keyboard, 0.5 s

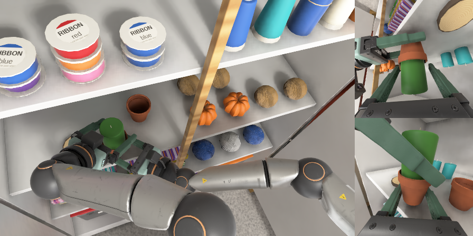R -110 682 306, -86 14 49, 49 -1 87, 53. L -87 619 311, 37 57 74, -90 0 44, 80. Camera 1578, 9 86 50, 99 -11 0

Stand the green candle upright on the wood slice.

R> x10 L> r14
